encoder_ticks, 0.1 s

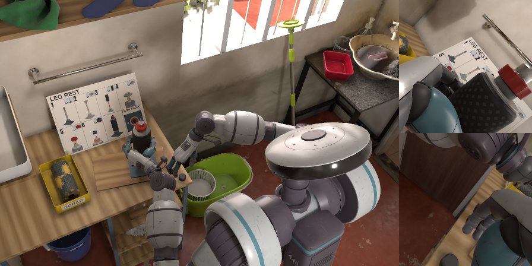R joints 58 33 -64 99 80 -67 -43, 572 22 881, 0 0 -100, -10 100 0, 72, tips 21 12 153, 30 104 155, 6 104 154. L joints 15 19 -20 111 -33 -38 136, 727 151 988, 83 -54 -16, -55 -84 0, 69, tips 29 -11 154, 32 -99 155, 7 -101 154. Torso joints 548. Base. Camera -284 595 2348, 52 -39 -76, -52 -85 8
2712,2420,1324,3177,2956,1290,1557,72,21,12,153,30,104,155,6,104,154,2222,2262,1819,3308,1667,1613,3590,69,29,-11,154,32,-99,155,7,-101,154,548,0,0,2048

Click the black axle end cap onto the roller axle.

2710,2408,1315,3151,2962,1285,1512,72,21,12,153,30,104,155,6,104,154,2222,2261,1818,3302,1671,1611,3589,54,25,-49,147,29,-75,150,7,-88,152,548,0,0,2048
